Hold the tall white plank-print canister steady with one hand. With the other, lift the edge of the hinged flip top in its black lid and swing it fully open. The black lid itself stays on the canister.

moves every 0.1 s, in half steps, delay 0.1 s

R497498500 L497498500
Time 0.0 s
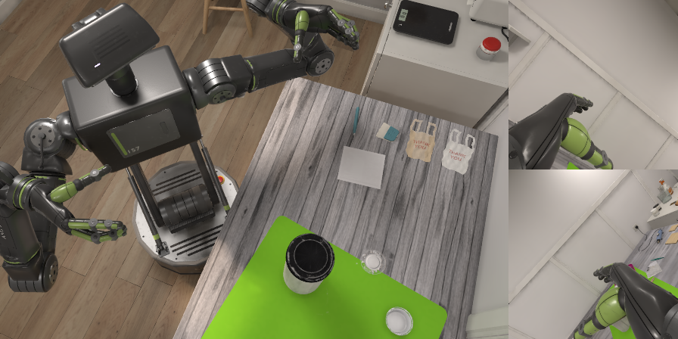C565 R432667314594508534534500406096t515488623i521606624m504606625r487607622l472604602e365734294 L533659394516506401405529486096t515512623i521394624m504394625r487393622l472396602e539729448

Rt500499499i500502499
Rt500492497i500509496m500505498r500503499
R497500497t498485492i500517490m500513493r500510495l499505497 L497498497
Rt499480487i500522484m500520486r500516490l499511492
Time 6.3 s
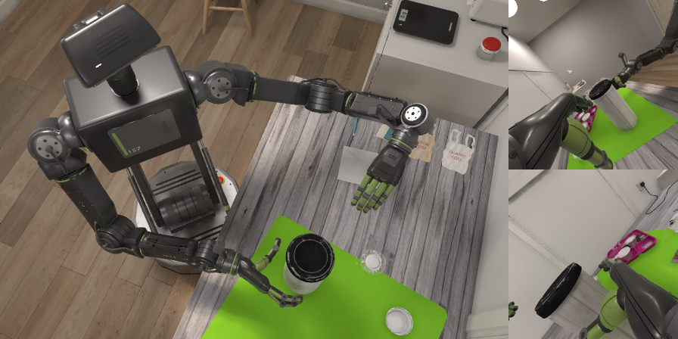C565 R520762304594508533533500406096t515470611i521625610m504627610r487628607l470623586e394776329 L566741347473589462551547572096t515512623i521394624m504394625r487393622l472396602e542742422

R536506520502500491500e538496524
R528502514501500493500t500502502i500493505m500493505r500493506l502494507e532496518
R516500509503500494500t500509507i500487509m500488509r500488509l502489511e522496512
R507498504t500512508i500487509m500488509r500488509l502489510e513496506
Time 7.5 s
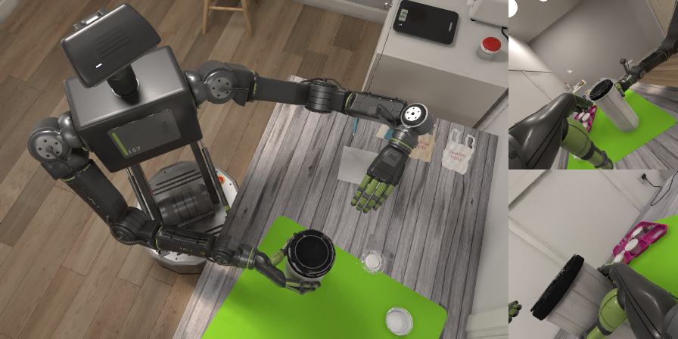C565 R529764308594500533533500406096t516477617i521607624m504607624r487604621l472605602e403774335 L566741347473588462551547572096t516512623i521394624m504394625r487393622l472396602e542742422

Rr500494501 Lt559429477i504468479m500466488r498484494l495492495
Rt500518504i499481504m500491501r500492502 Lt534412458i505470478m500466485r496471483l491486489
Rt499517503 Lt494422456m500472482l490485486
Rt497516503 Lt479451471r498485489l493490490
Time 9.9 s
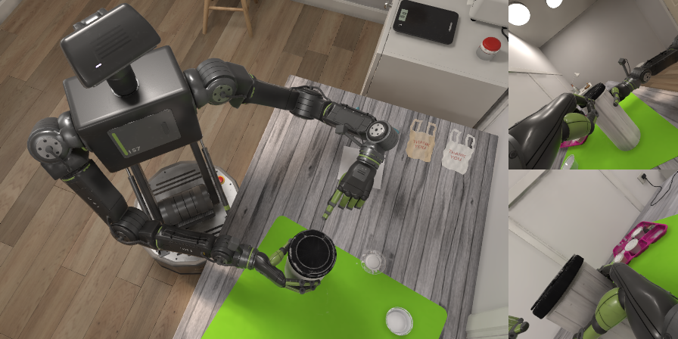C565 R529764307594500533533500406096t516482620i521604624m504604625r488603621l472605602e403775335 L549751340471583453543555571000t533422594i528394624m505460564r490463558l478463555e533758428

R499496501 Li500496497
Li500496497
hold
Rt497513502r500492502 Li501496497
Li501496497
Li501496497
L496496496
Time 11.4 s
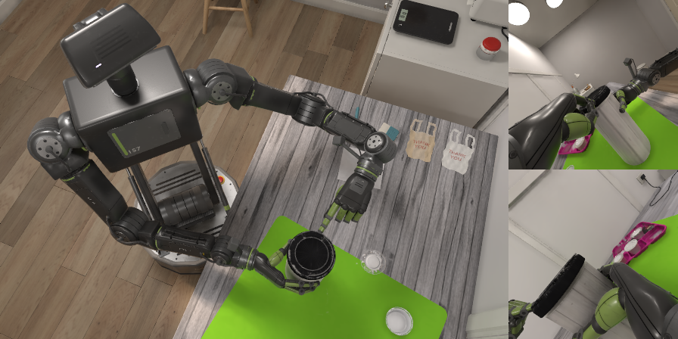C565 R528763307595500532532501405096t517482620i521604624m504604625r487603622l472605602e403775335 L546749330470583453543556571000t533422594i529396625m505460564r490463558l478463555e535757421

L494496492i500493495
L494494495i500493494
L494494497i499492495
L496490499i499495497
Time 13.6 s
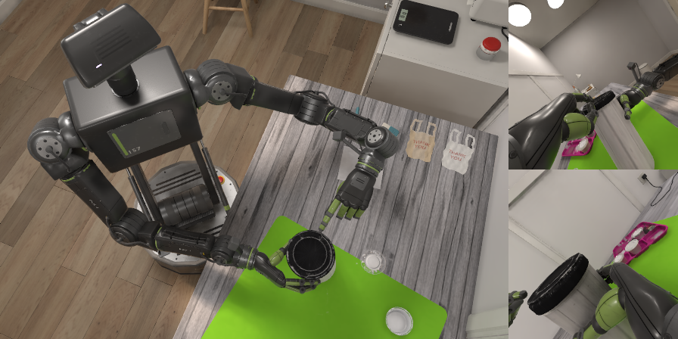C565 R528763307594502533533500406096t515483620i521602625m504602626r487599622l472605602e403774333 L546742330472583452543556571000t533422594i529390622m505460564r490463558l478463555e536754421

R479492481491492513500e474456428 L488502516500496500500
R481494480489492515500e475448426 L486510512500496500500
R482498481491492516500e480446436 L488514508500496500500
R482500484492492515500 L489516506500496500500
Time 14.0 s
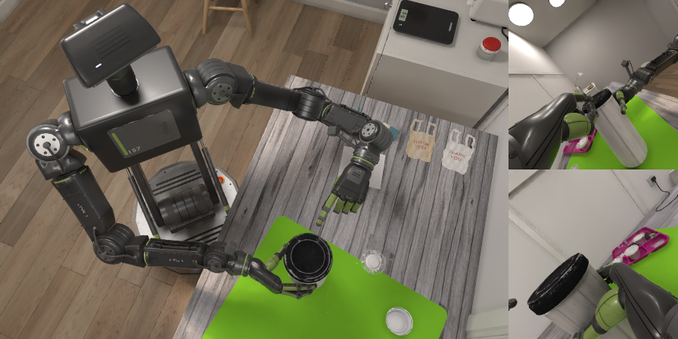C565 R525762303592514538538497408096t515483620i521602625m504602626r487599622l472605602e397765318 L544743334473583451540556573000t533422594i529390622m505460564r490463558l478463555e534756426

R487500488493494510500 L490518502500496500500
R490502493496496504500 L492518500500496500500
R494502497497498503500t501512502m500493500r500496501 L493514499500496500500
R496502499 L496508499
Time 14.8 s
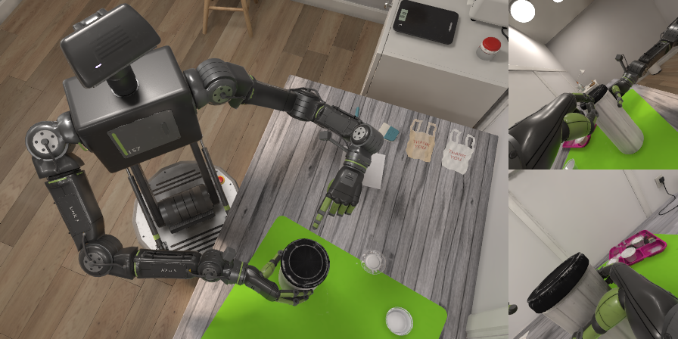C565 R522764300588524541543496410096t517483620i521603625m504602626r487598623l472605602e393757310 L542749334475583450537556574000t533422594i529390622m505460564r490463558l478463555e531760428

hold
Ri500486503m500496500
Rt499507502i500494502m500499500
Rt501500500i500501500m500501500r500501500
Rt501498498i500503499m500503500r500503500l500503498
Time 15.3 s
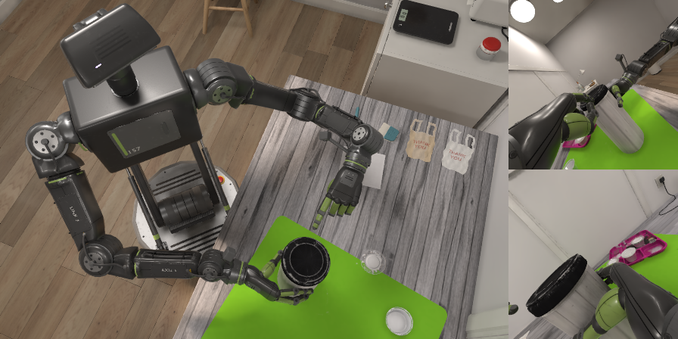C565 R522764300588524541543496410096t515481620i521602625m504600626r487597623l472605602e394757310 L542749334475583450537556574000t533422594i529390622m505460564r490463558l478463555e531760428

Rt500496497i500505498m500505499r500503500l500505497
Rt500492494i500512493m500514493r500516494l500510492
Rt499491494i500518489l500508494
Rt499497497i500512492m500512493
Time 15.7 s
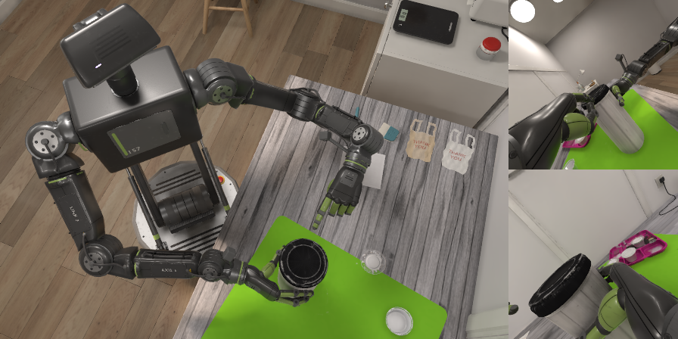C565 R522764300588524541543496410096t516473615i521610622m504610623r487608620l472611597e394757310 L542749334475583450537556574000t533422594i529390622m505460564r490463558l478463555e531760428

Rt500502501m500507496r500509495l500504496
R495498506504508498500t500499499i500505496m500509494r500509494l499506494
R491498510510518498500r500509494l499505496
R488498513510524495500t500496497i500505496m500505496r500507495
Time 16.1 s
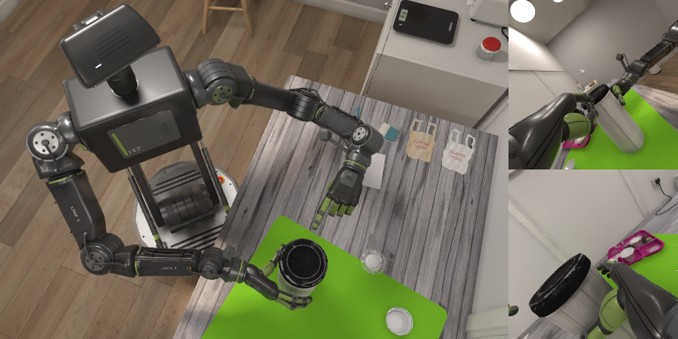C565 R522764301590522538539498408096t515471613i521621614m504622616r487621613l472616593e394759311 L542749334475583450537556574000t533422594i529390622m505460564r490463558l478463555e531760428

R489498512507530490500l499504496e513568574
R493502510502532489500e521560581
R496500510502532489500e526548581
R499500510502532489500e531536579
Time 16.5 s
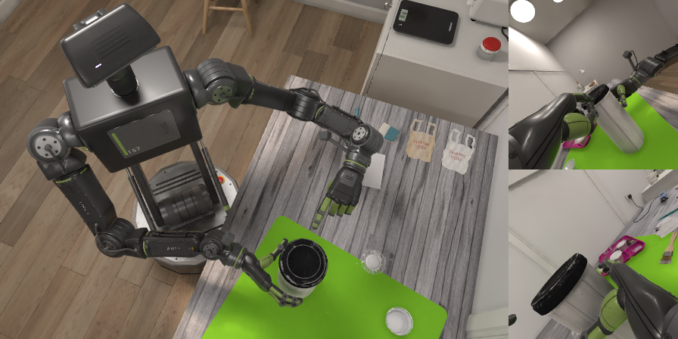C565 R521764302597515517518500402096t515469611i521625611m504625613r487626609l471621588e396773326 L542749334475583450537556574000t533422594i529390622m505460564r490463558l478463555e531760428

R501500511501532487500e533524571
R500498508501524490500e521506530
R499496504e505486477
R499494501e496472448
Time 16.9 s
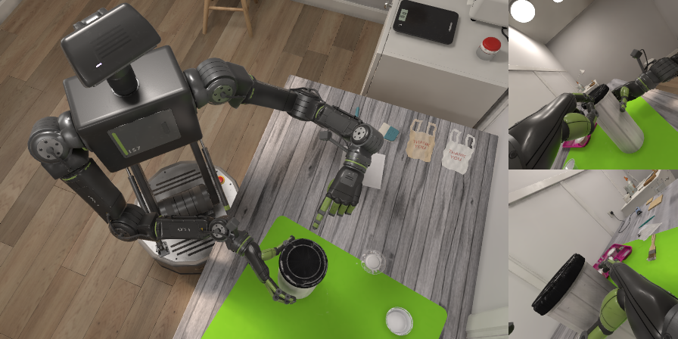C565 R521764303600508498498500400096t515469611i521625611m504625613r487626609l471621588e401778338 L542749334475583450537556574000t533422594i529390622m505460564r490463558l478463555e531760428

Re496466442
Re497462443
Re500458446
R500496503500502500500r500499501l500499501e506456454
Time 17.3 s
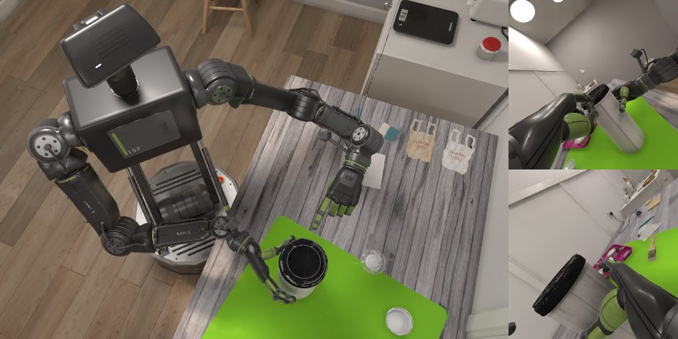C565 R521764303600508498498500400096t515469611i521625611m504625613r487626609l471621588e400771326 L542749334475583450537556574000t533422594i529390622m505460564r490463558l478463555e531760428

R502498504498512496500t500504502i500499501m500499500e522472485
R505498507498524493500t500503502i500497503m500497502r500497502l501498502
R508498510500526492500t500503502i500499501m500499501e539518552
R510498507500522492500t500508505i499496502m500497501r500496503l501497503e538524562
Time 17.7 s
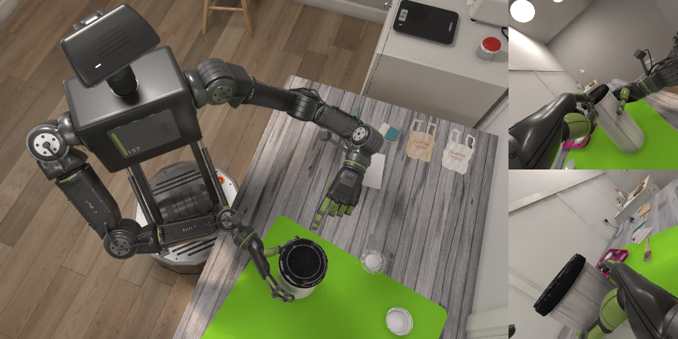C565 R522763304599504486486500401096t515471613i521623613m504623614r487624611l471620590e403766323 L542749334475583450537556574000t533422594i529390622m505460564r490463558l478463555e531760428

R510498501500516494500t500501501i500498501m499500500e531520555
R508500500500510497500t500502501i500496502m500499500r500495504l500496504e523512543
Rt500496498i500497503m500497503r500495503
Rt500505504i500490507m500489508r500487508l500489509
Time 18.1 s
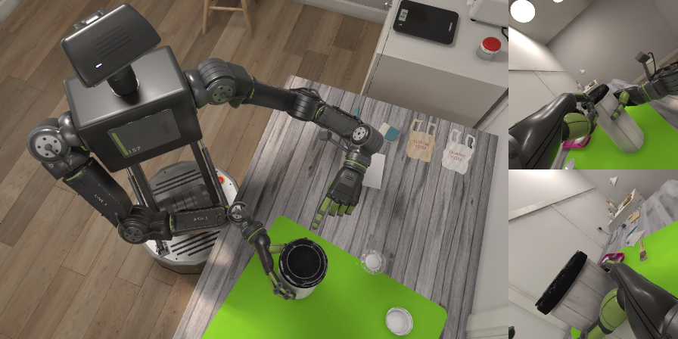C565 R525764304597501476476500403096t515475615i521620615m504622614r487619614l472616593e410770335 L542749334475583450537556574000t533422594i529390622m505460564r490463558l478463555e531760428

Rt500510506i500490507r500487507l500489508
Ri500488507m500489507r500488505l501489507
Rt500501501i500489506m500488505r500488502l500497502
Rt500493495i500501500m500489503r500501500l500502499
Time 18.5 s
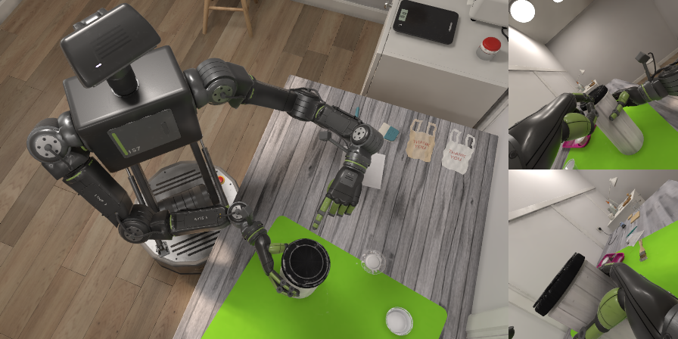C565 R525764304597501476476500403096t515481620i521610622m504610623r487607621l472604602e410770335 L542749334475583450537556574000t533422594i529390622m505460564r490463558l478463555e531760428

Rm500489501
Rm500488500r500506499
Rt500508503i500495501m500501500r500498501l500498501
Rt500520508i500490503m500500501r500497501
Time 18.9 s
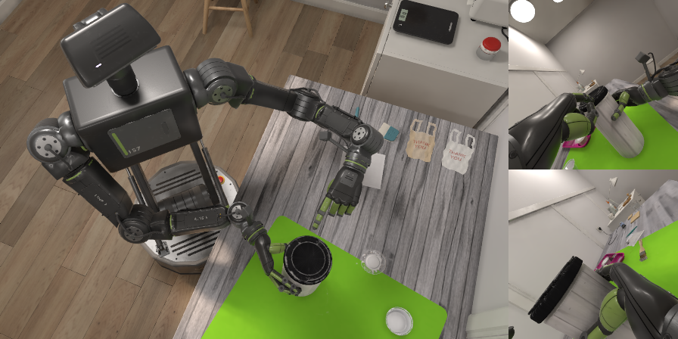C565 R525764304597501476476500403096t516472614i521608623m504599625r487609621l472607601e410770335 L542749334475583450537556574000t533422594i529390622m505460564r490463558l478463555e531760428

Rt500529510i500487504m500497501r500496501 L497498500
Rt500525508i500489503m500493501r500497501l500501499 L498502493
Rt499521505i500489503m500492500r500497501 L498506485
Rt499518504i500487503m500490500 L492504479
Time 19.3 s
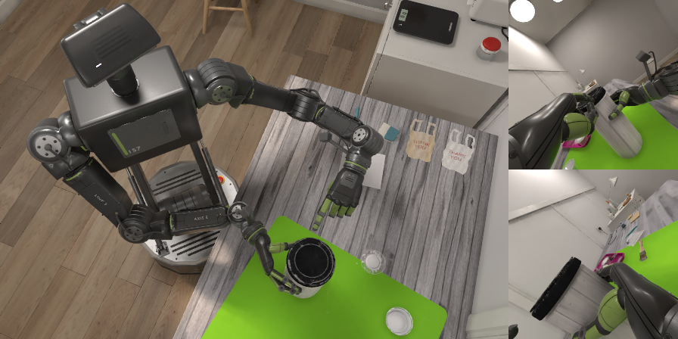C565 R525764304597501476476500403096t516483620i521603625m504602626r487604622l472605602e410770335 L542750333475583450537556574000t533422594i529390622m505460564r490463558l478463555e531760428

Rt498518503 L489500476
L489498479
L492496482
Rt496516503i500485504m501488501 L494496486i500499499
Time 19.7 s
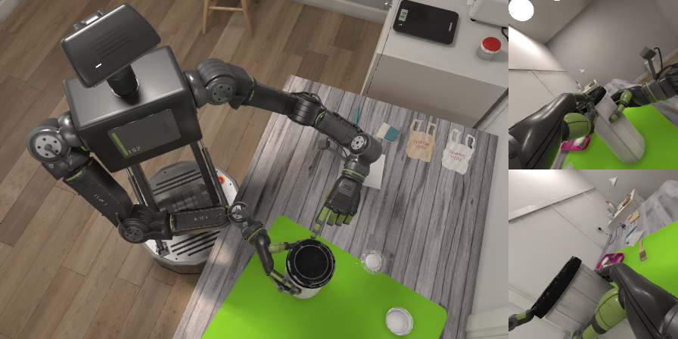C565 R524764303597501475475500403096t517485621i521604625m504604625r487604623l472606601e410770335 L541750328475583450537556574000t533422594i529390622m505460564r490463558l478463555e532761424

L495498490
Rt494514502m501487501r501497500 L494496495i499498499
L496494496
L496490496i499497499
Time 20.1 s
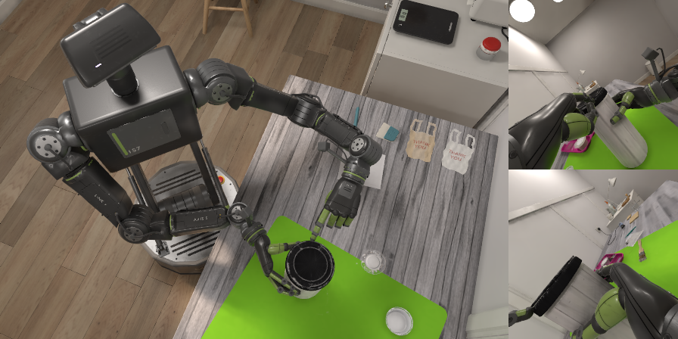C565 R524764303597501475475501403096t518485621i521605625m504604625r488604622l472606601e410770335 L540749326474582449537557574000t533422594i529393622m505460564r490463558l478463555e532760423

Rt493514502r500497501 L496490499i499495498
L496488499
Rt491513502 L497486500
L496486502i500493498
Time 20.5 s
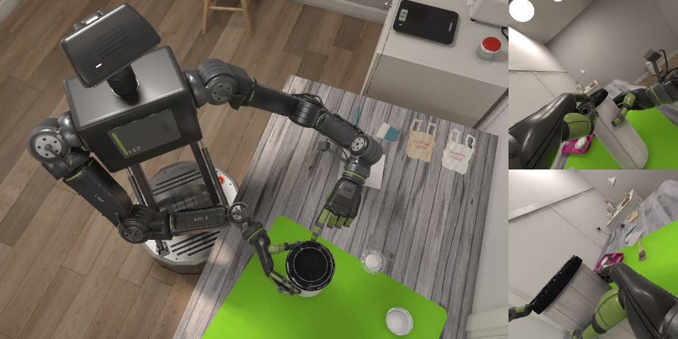C565 R524764303597500475475501403096t517485621i521603625m504602625r488602623l472606601e410770335 L540748326475583450537556574000t533422594i528394622m505460564r490463558l478463555e533760422

R500498506497500500500 L497486503i500493497
L497486503i500492497
R497496503 L499488504i500495498
Li500498499
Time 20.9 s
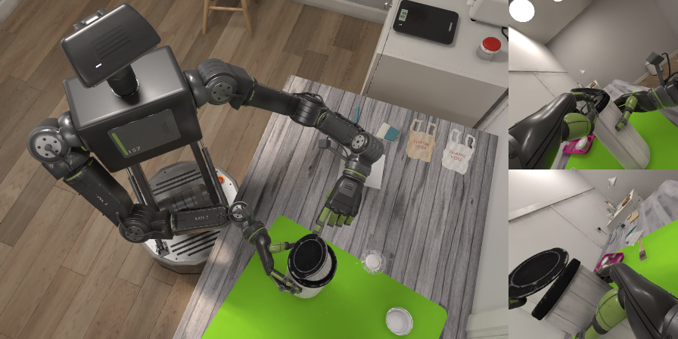C565 R525764304597500475475501403096t511484621i521602626m504602626r488602623l472606601e411770335 L540746326475583450537556574000t533422594i528387620m505460564r490463558l478463555e533758422

Rt500513503i500489503 Li501502501
Li501504502
Rt502513503
Li500502501
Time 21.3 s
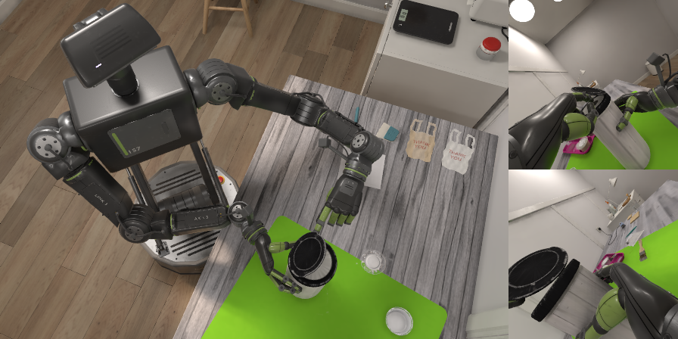C565 R525763304597500475475500403096t511483620i522601626m504601626r488602623l472606601e410770335 L540745326475583450537556574000t533422594i529388621m505460564r490463558l478463555e534758422

L496494502
Rt502514503m500491501 L489488501
L482480499
Rt502513503r500500499 L476472500
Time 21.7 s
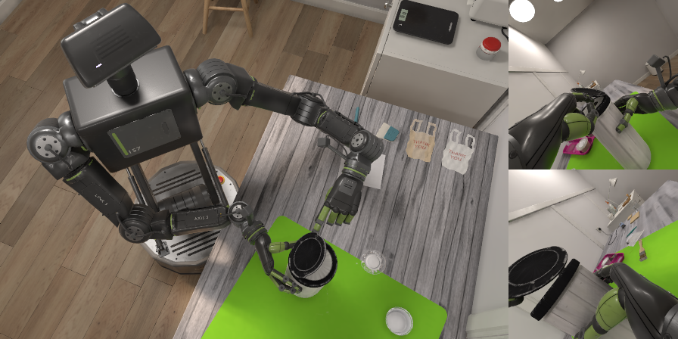C565 R525764304597500475475500403096t514483621i522601626m504600626r488601623l472606601e410770335 L539744326475583450537556574000t533422594i529390621m505460564r490463558l478463555e534758422

L469466499e509486505
L459468500497500500500
Ri499490502m500492500r500499500 L452474502496500502500
L448486507496500502500
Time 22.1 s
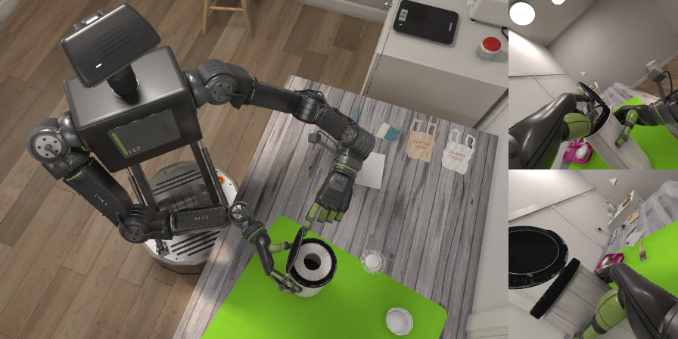C565 R525763304597500475475500403096t515483621i521601626m504600626r488601622l472606601e410770335 L532738326475582449537557574000t533422594i529390622m505460564r490463558l478463555e535756423

L445496510494500503500
Rt500513502r500498500 L448508512
L452518514497500503500
L462522512
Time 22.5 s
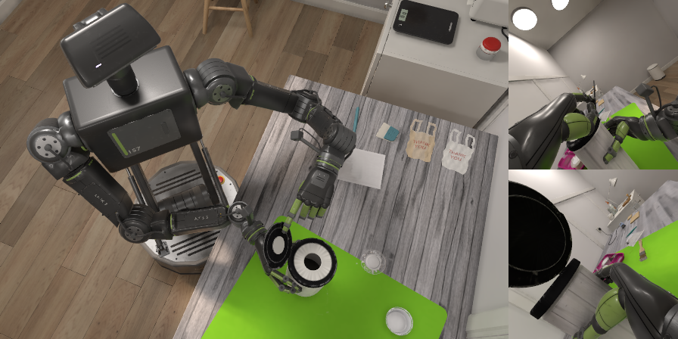C565 R525763304597500475475500403096t515483621i521601626m504600626r488600622l472606601e410770335 L521738328474581447536559572000t533422594i529390621m505460564r490463558l478463555e532759426

L469522510499502501500
L478520507
L485516505
Rr500498500 L489506503i500501500
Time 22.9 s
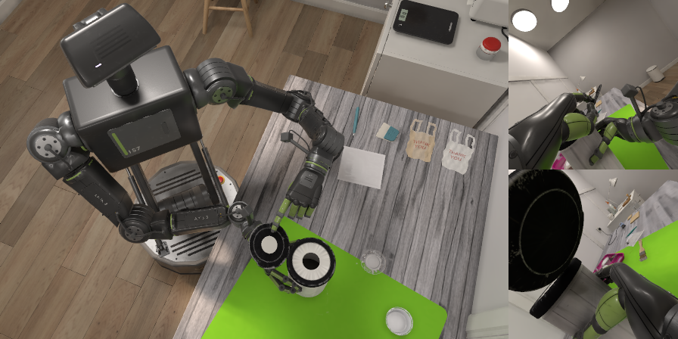C565 R525764304597500475475500403096t515483620i521601626m504600626r488599622l472606601e410770335 L515743330472580446535560571000t533422594i529389621m505460564r490463558l478463555e528764429

hold
hold
hold
Rr500497500
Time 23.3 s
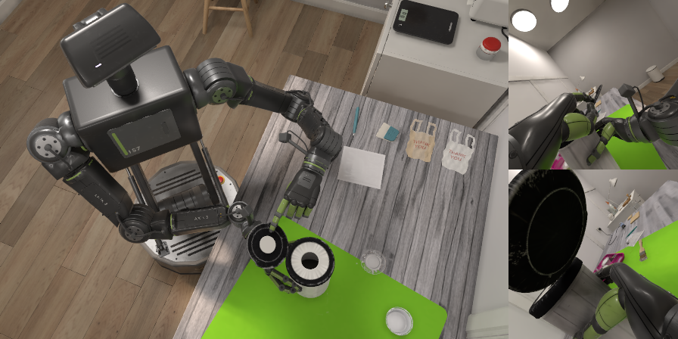C565 R525763304597500475475500403096t515483620i521601626m504600626r488599622l472606601e410770335 L515744330472580446535560571000t533422594i529390621m505460564r490463558l478463555e527765430

L499498501i500502501
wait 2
Rt500507502i500495502m500496501r500499500
Rt501500500i500501500m500500501r500500501
Rt500498499i500503499m500502500r500502500l500502499
Rt499496497i500505498m500504499r500504500l500505497
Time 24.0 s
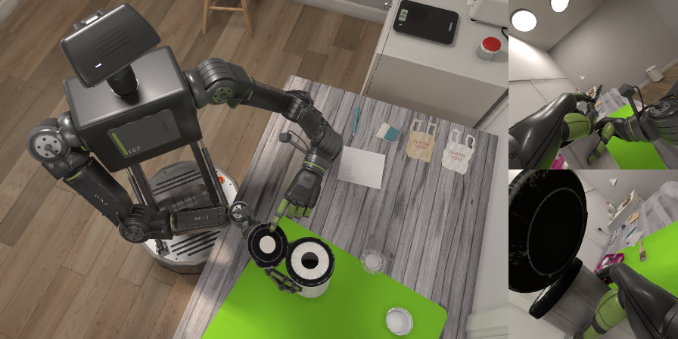C565 R525763304597500475475500403096t515482620i521601626m504600627r488598622l472606601e410770335 L515744330472580446535560571000t533422594i529390621m505460564r490463558l478463555e527765430

Rt501494496i500513494m500511495r500512497l500506496 L497498500
Rt499495497i500512494m500512495r500515495l500503498
Rt500499500l500501499 Li500500499
Rt500503502i501506496m500504498 Li500499500
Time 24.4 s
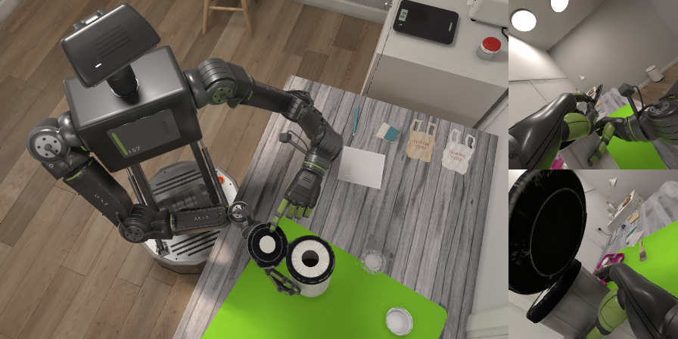C565 R525763304597500475475500403096t515476616i520608623m504610623r488609620l472611597e410770335 L515744330472580446535560571000t533422594i529391622m505460564r490463558l478463555e527765430

Rt500498499i501515489m500511492r500511492l499509492 L501496501
Rt500488490i500518487m500515488r500514489l498513487 L508494500
L516492501
Rt500492492i500508492m500509493r500508493l499506493 L518492501
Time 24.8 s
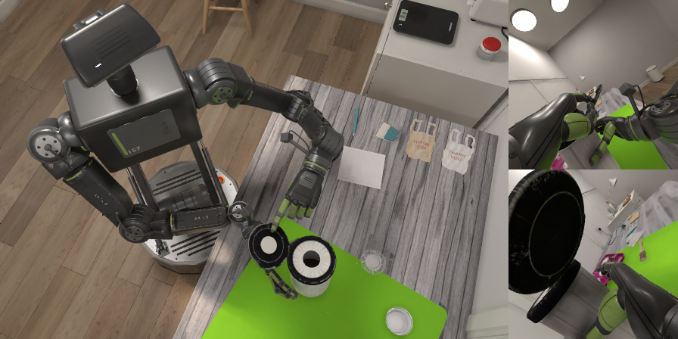C565 R525763304597500475475500403096t515472615i521622615m504622615r488623611l471619590e410770335 L516744330472580446535560571000t533422594i529390622m505460564r490463558l478463555e527765430

Rt500497496m500504497 L518492501
L516492501
R493498502500498500500 L516484504500500497500
R486496503500496500500 L514470505501500499500
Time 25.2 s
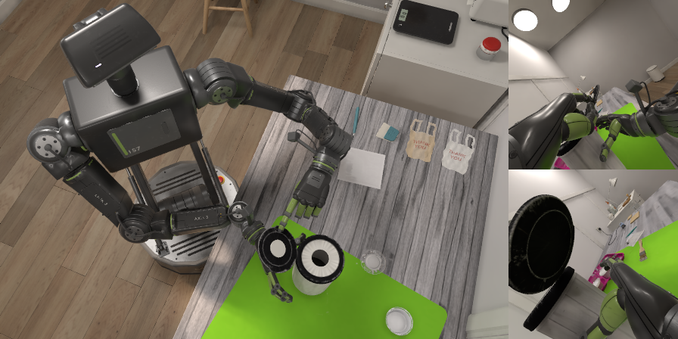C565 R525763304597500475475500403096t515464606i521629607m504630608r488630604l469625584e410770335 L521743330472580446535560571000t533422594i529390622m505460564r490463558l478463555e529763429

R475496504500494500500e473502473 L521456516504502498500
R461496505499490501500e458498454 L531448531503504497500
R446492502499484504500e438500449 L540450545503504497500
R434490502500480506500e419514464 L546458556506504497500
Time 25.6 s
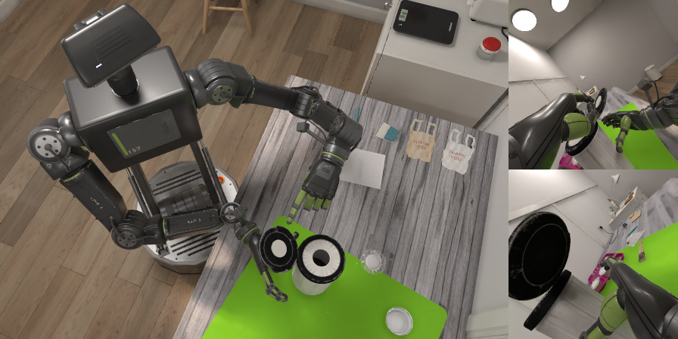C565 R520763305598501480480500402096t515464606i521629607m504630608r488631604l469625584e404771330 L526734334473581448538559572000t533422594i529390622m505460564r490463558l478463555e533757428

R425488499500478503500e408524479 L550466564506504497500
R422484494500478503500e405512473 L551474568506506497500
R429478486500478503500 L547480564
R437476483500480503500e422488467 L541486556504504498500
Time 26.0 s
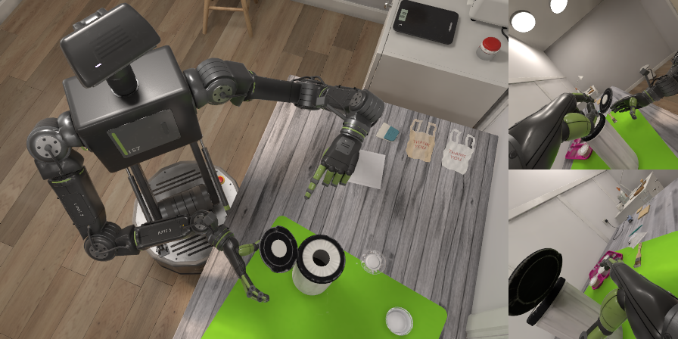C565 R504761305600505496496500400096t515464606i521629607m504630608r488631604l469625583e384774323 L538727347473583451541556572000t533422594i529390622m505460564r490463558l478463555e536751432

R448480483500484503500e438496484 L530492544506504497500
R461484483499488501500e456500495 L520492532504502498500
R477488490499492501500e474500498 L512494519
R490494496 L503498508
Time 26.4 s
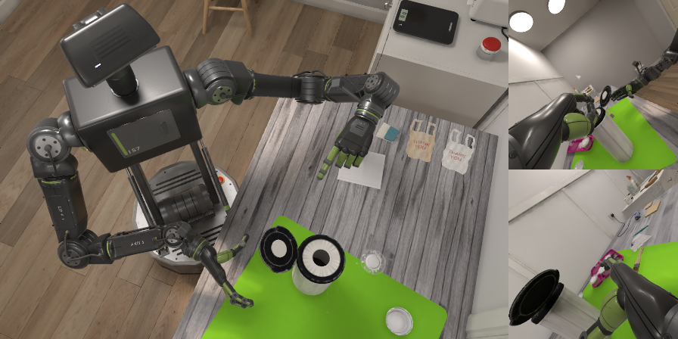C565 R493757301599507508508500400096t515463606i521630607m504630608r488631604l469625583e370772318 L545725357473584454543554572000t533422594i529390622m505460564r490463558l478463555e537749435

hold
hold
hold
hold
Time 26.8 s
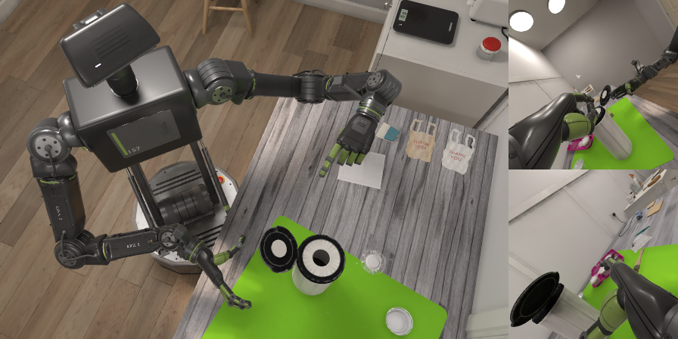C565 R492757301599508510510500400096t515463606i521630607m504630608r488631604l469625583e369772318 L546725358473585454543553573000t533422594i529390622m505460564r490463558l478463555e537749435

hold
hold
hold
hold
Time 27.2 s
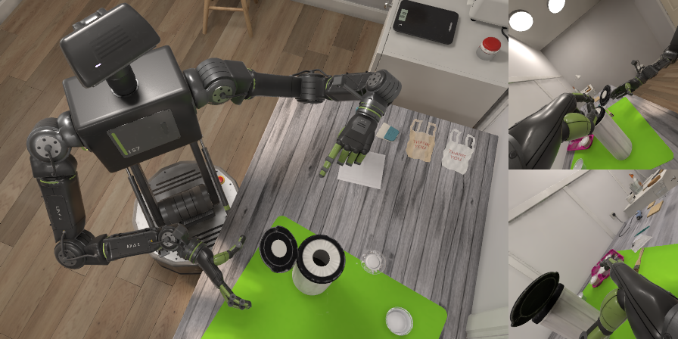C565 R492757301599508510510500400096t515463606i521630607m504630608r488631604l469625583e369772318 L546725358473585454543553573000t533422594i529390622m505460564r490463558l478463555e537749435

hold
hold
hold
hold
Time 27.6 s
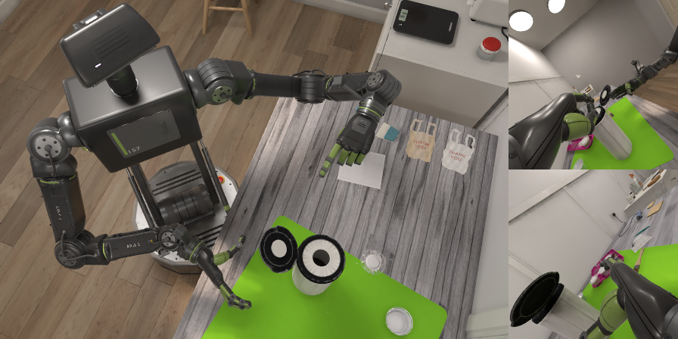C565 R492757301599508510510500400096t515463606i521630607m504630608r488631604l469625583e369772318 L546725358473585454543553573000t533422594i529390622m505460564r490463558l478463555e537749435

done
